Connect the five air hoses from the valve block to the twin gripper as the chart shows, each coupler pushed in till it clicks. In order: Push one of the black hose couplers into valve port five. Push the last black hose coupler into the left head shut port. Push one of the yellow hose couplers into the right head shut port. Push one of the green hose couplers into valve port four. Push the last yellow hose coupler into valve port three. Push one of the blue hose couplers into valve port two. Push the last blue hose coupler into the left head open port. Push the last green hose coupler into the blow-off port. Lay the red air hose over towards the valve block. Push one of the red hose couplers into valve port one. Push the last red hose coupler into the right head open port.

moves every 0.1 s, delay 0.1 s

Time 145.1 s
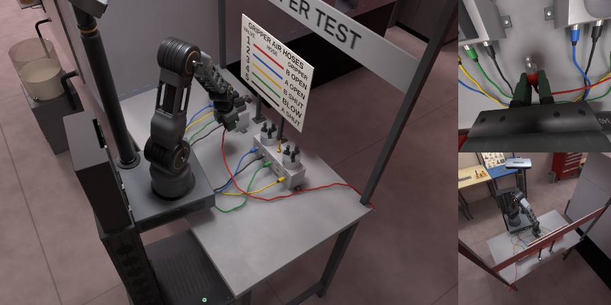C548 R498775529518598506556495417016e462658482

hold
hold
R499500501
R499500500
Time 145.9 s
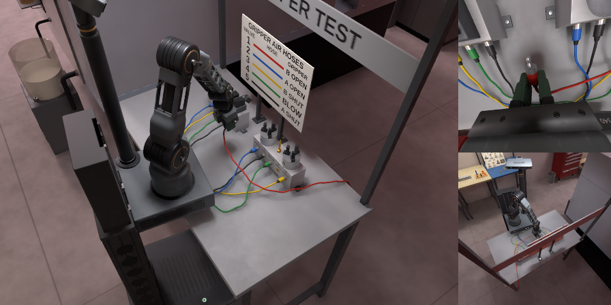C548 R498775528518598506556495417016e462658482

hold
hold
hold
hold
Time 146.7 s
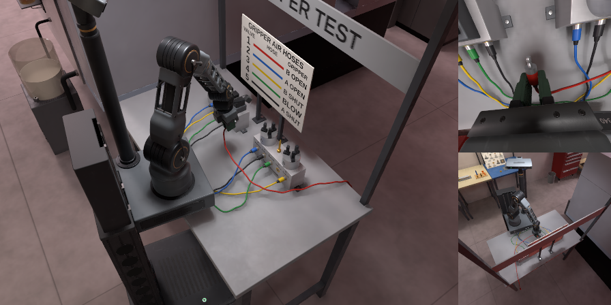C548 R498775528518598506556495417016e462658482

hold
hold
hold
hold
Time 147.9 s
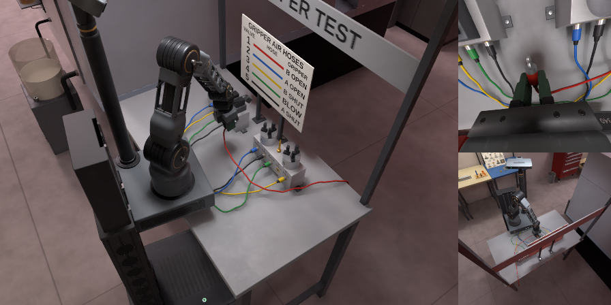C548 R498775528518598506556495417016e462658482

hold
hold
hold
hold
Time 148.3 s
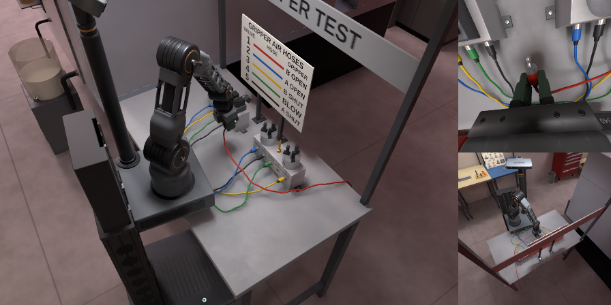C548 R498775528518598506556495417016e462658482

hold
hold
hold
hold
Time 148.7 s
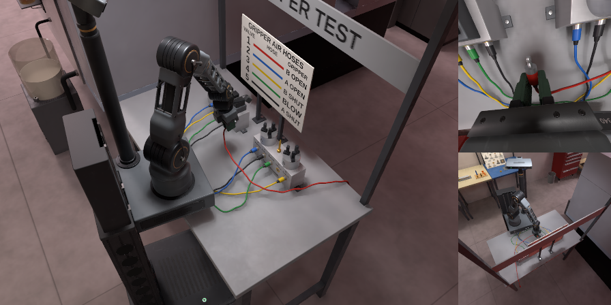C548 R498775528518598506556495417016e462658482

hold
hold
hold
hold
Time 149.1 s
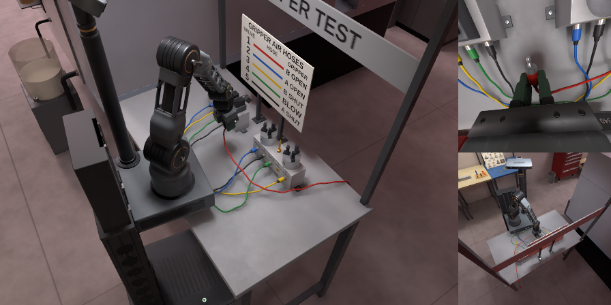C548 R498775528518598506556495417016e462658482

R498503500501495501500
R495506499502490501500
R493509498500487501500
R492511497498485500500
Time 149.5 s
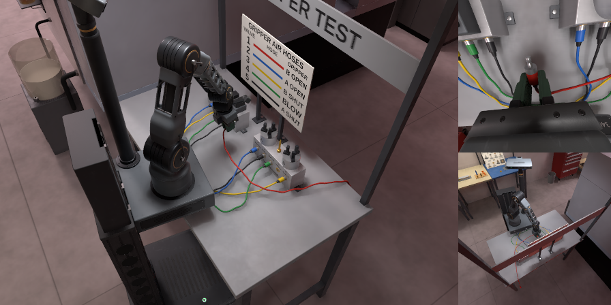C548 R497776528516598509564497423016e462658483

R492513497498484499500
R491513497499483499500
R491512497499483500500
R491512498499483500500
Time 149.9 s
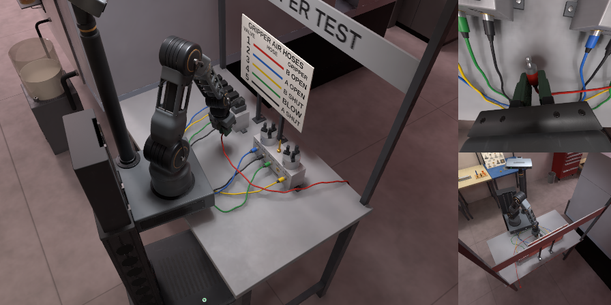C548 R493782527514598510581494441016e464660486

R492513498500483500500
R491513497500483501500
R491513497500483502500
R491513498501484502500
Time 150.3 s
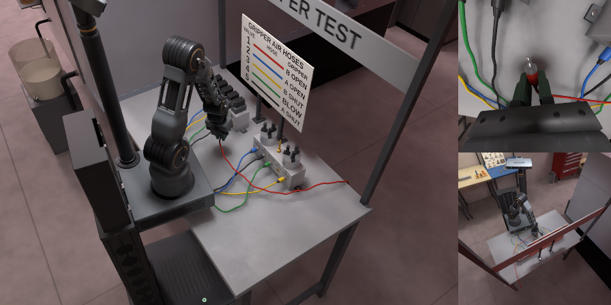C548 R489788526510599513593495464016e466662490

R492513498501486502500
R493512499501488501500
R494511499501489501500
R495511499501490502500
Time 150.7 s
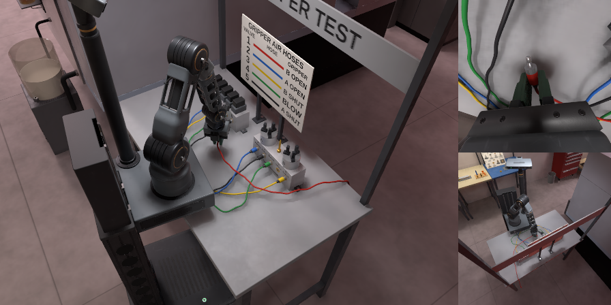C548 R485794525504599516599498486016e468665494

R497512499501492502500
R497513499501493501500
R496512499501493500500
R497513499501493500500
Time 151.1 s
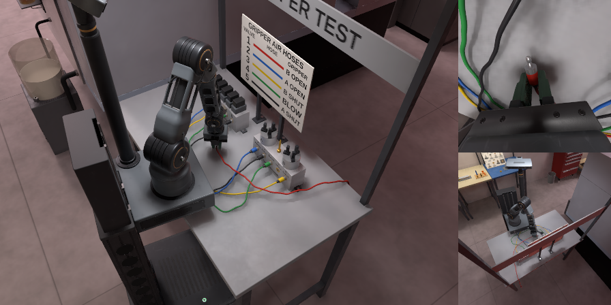C548 R484799525501599516600500496016e472668498

R498515500501495500500
R499513500501497500500
hold
R500501500501499499517
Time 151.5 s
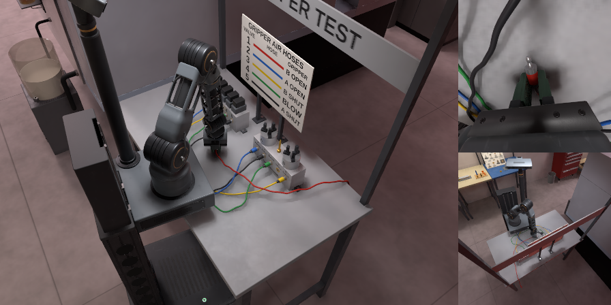C548 R483804525499599517600501502016e474672502

hold
R500500500500500500500
hold
hold
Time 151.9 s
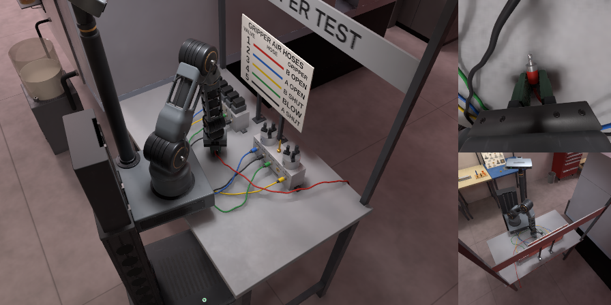C548 R483804525500599517600500503028e474672502

hold
R500497500
R500490500
R499484500
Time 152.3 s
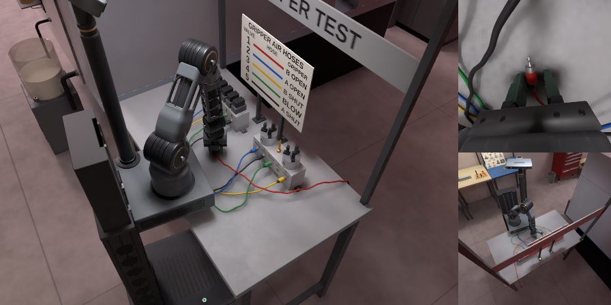C548 R483803525500598517600500502033e473670501

R499482500
R500482500500500501500
R501484500
R501492500499500500500
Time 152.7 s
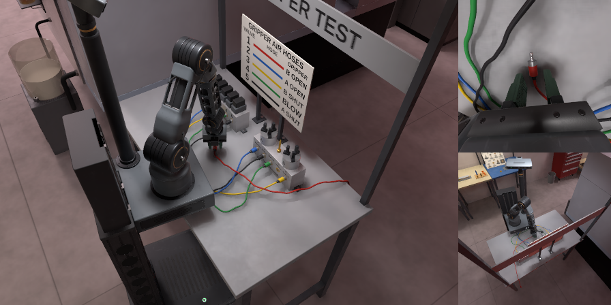C548 R483795525499598518600500503033e469665494

R500498500
hold
hold
hold
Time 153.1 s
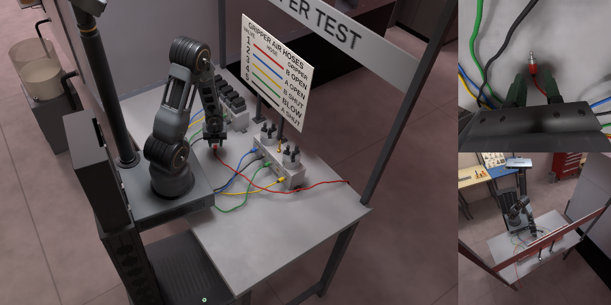C548 R483794525499599517600500503033e469665494

hold
hold
R499500499
hold
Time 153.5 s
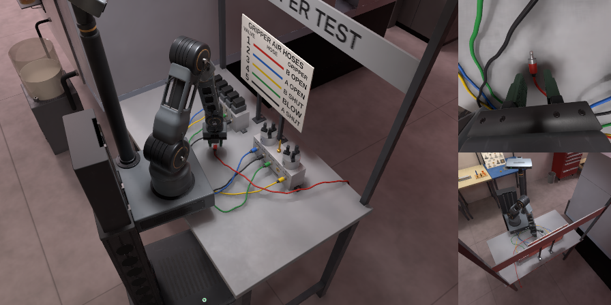C548 R483794525499599517600500503033e469665494

hold
R508490498500504500500
R517479495500508500500
R526471489500511500500
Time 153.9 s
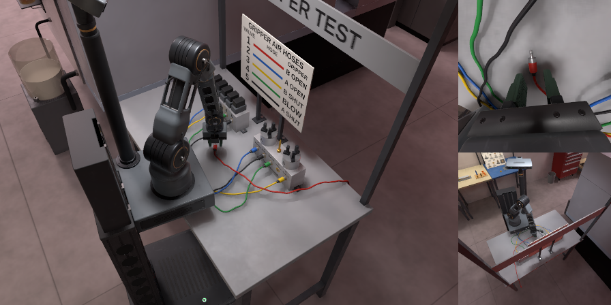C548 R486790524500598517600500497033e468662489

R531469484500514500500
R534474476500515500500
R534481468500515500500
R533490462500515500500
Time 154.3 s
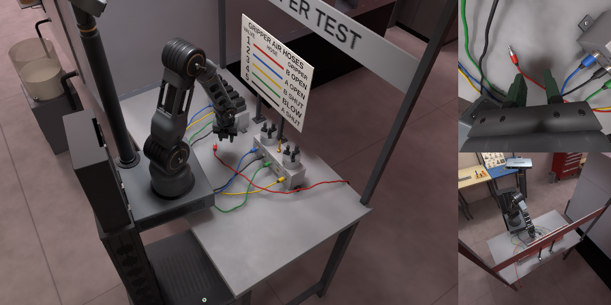C548 R500778514504598517597501476033e466657476

R531497459499514500500
R530499458499514500500
R530499457500514499500
R529499456500514499500
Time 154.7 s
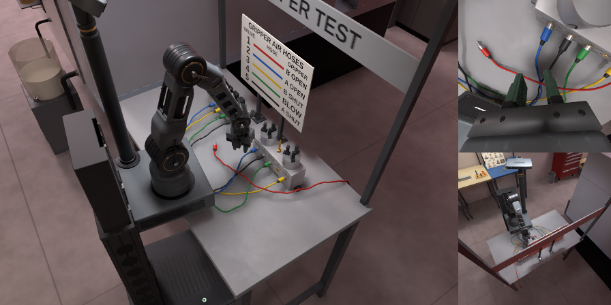C548 R514777496507598516590501456033e469656469

R529500457499513500500
R530500457499513500500
R530500456499514500500
R529499457499514500500
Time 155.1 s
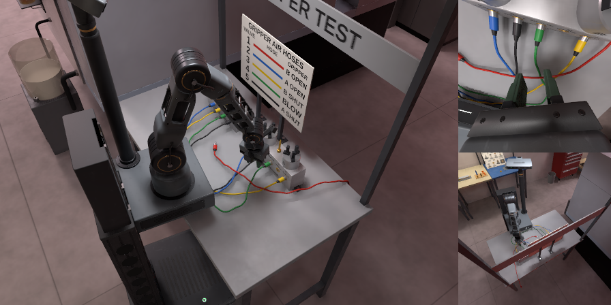C548 R526776477510598514579501438033e474658463

R529499457499514499500
R531499459500513499500
R534500461500514500500
R540501468499514500500
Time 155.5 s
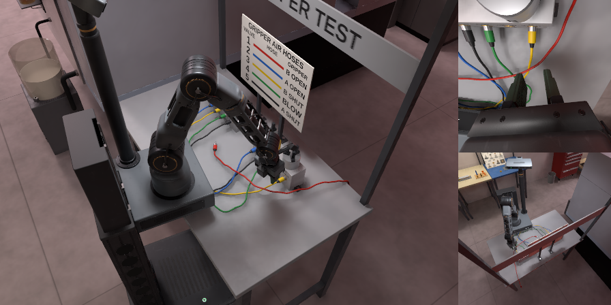C548 R538776461513598512566501425033e481660457

R545502476499513500500
R548503488500513500500
R550503499500511499500
R550503510500509499500
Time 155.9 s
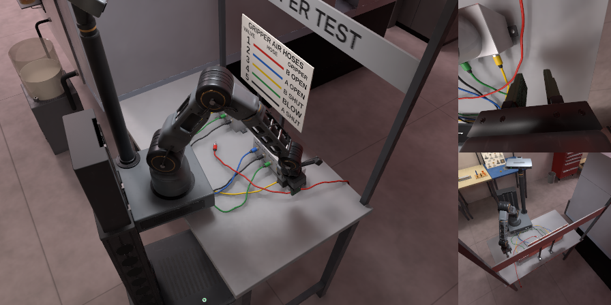C548 R558777452514599509550501413033e493668454

R548504517500508500500
R547505522500507500500
R546506524500506499500
R545508525500505499500
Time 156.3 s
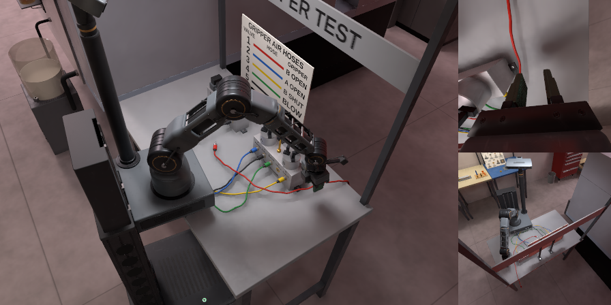C548 R579778460515599507540500408033e505679458

R544512526501505499500
R542517527501505499500
R538521527500503499500
R530521524500502499500
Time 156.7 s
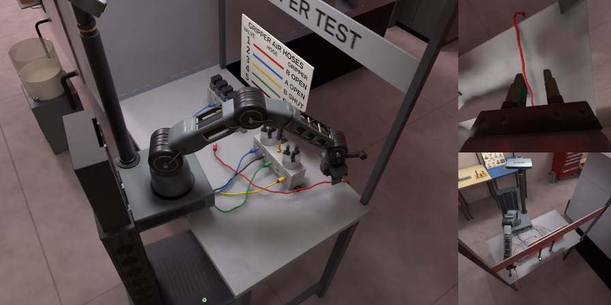C548 R599785471516599505532500405033e517695464

R522518519
R512510511501501500500
R504504505
hold
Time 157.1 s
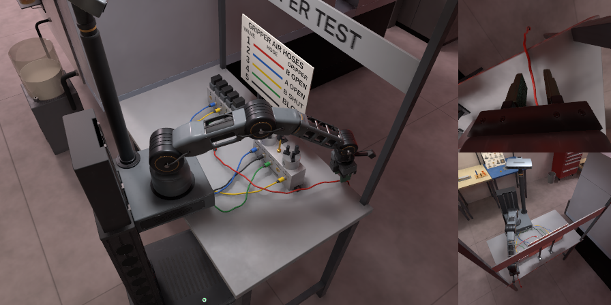C548 R605790476516599505530500405033e521705467

hold
R500512504500499499500
R500524506
R500529506
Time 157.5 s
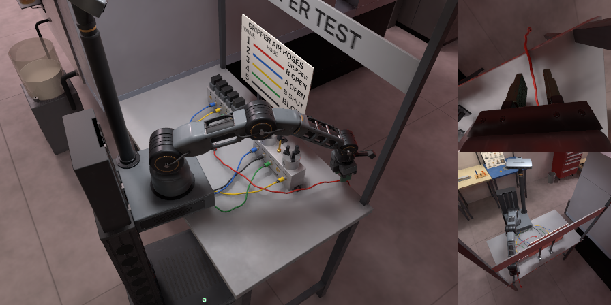C548 R605793477517598505531500405033e521708467

R501526504
R500519502
R500512500
R500506500
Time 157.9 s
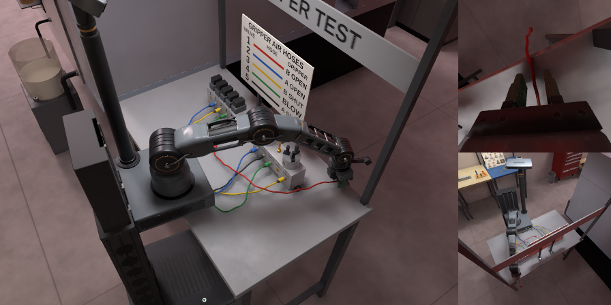C548 R605803479517598505531500405033e523714468

hold
hold
R500500500500500500468
hold
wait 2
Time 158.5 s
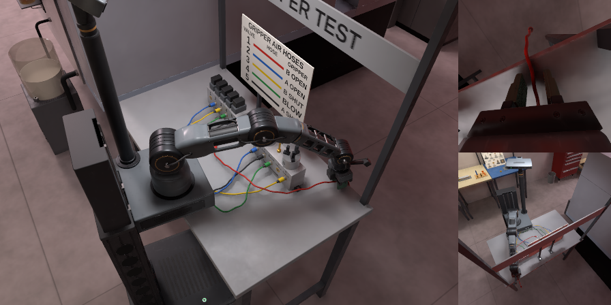C548 R605804479517598505531500405030e523714468

hold
hold
hold
hold
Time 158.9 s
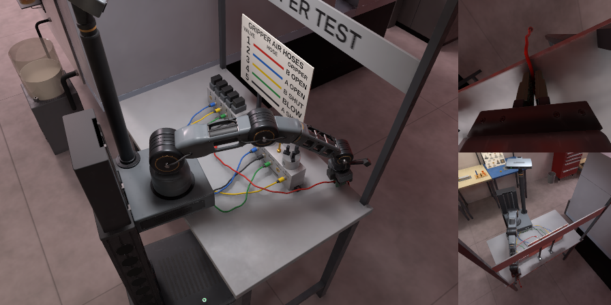C548 R605804479517598505531500405006e523714468

R500499500500500499500
R504494501501500497500
R508487502502500495500
R511479503502500493500
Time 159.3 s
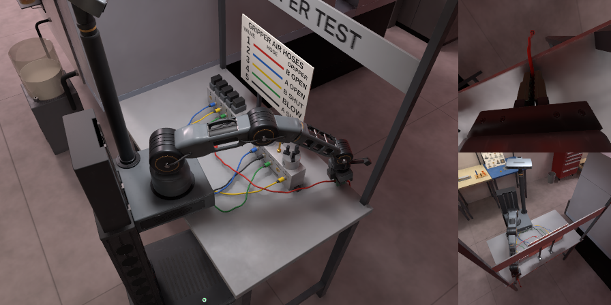C548 R608801479522597507531500405006e523712468

R512472503503500492500
R509466503503500492500
R506464501502500493500
R503462501502500494500
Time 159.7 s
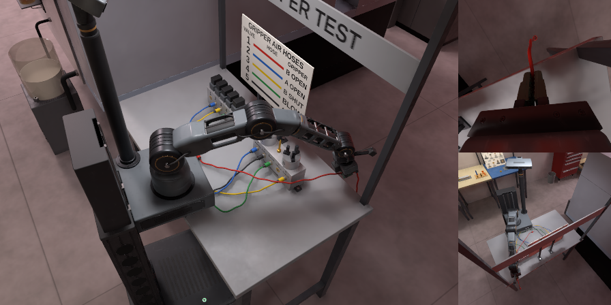C548 R611788480532594510531500405006e520703467

R501461500501500496500
R500460500501500498500
R500460500
R499460498
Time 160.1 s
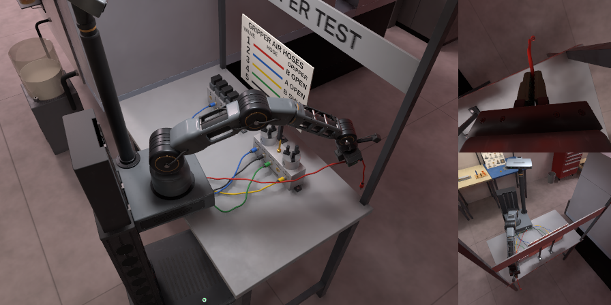C548 R611768480536592512531500405006e515693466

R496461496
R491463492499500501500
R487466488499500502500
R484471484499500503500
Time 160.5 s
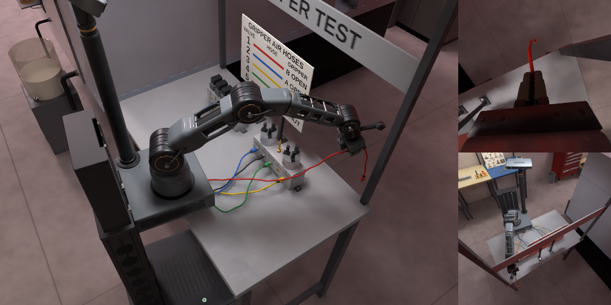C548 R608754477535593511531500405006e509684465

R481477482499500504500
R481484483499500504500
R483490485
R490495491499500501500
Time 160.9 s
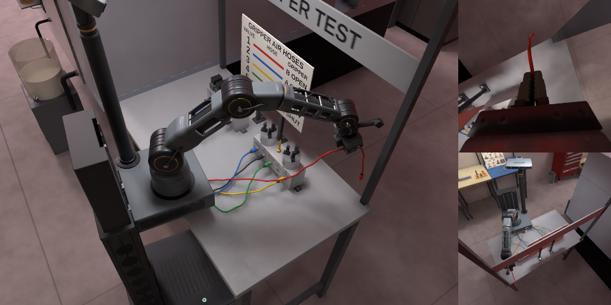C548 R600746470531595510531500405006e503676461

R497498497
hold
hold
hold
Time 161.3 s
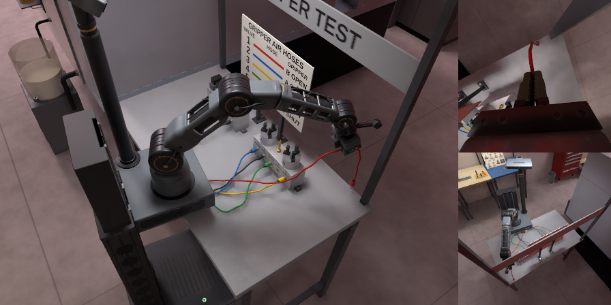C548 R599746469530595509531500405006e502676461

R500500500
hold
hold
hold
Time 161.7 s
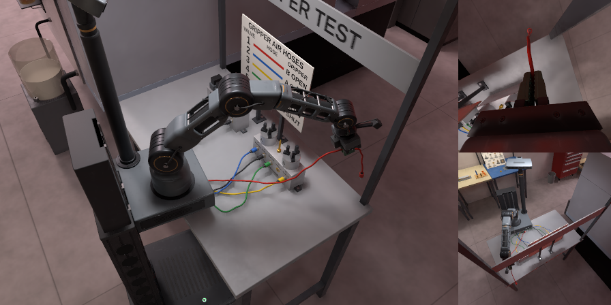C548 R599746469530595509531500405006e502676461

hold
hold
hold
hold
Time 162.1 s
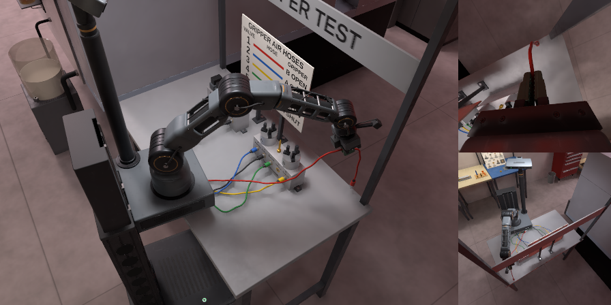C548 R599746469530595509531500405006e502676461

hold
hold
hold
hold
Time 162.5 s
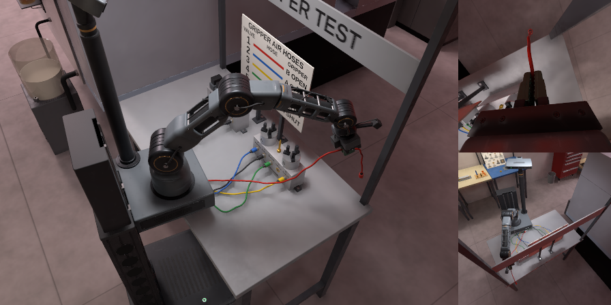C548 R599746469530595509531500405006e502676461

hold
hold
hold
hold
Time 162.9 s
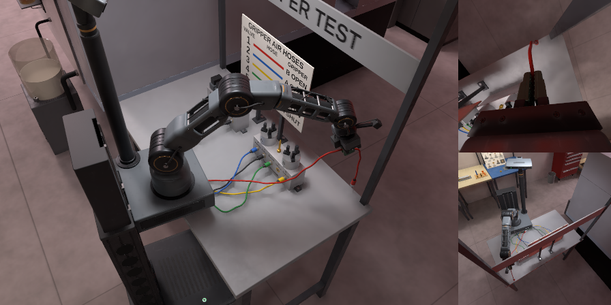C548 R599746469530595509531500405006e502676461

hold
hold
hold
hold
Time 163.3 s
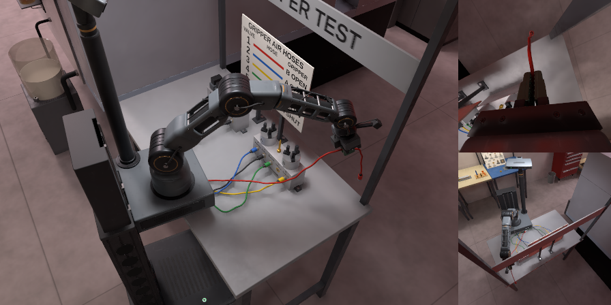C548 R599746469530595509531500405006e502676461

hold
hold
hold
hold
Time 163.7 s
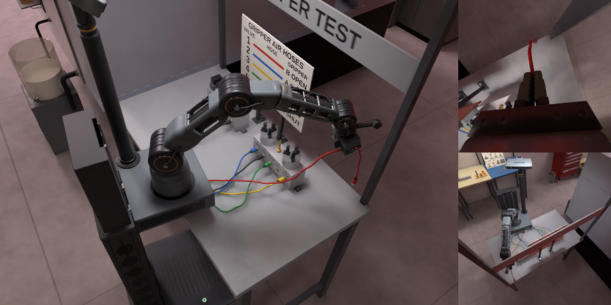C548 R599746469530595509531500405006e502676461

hold
hold
hold
hold
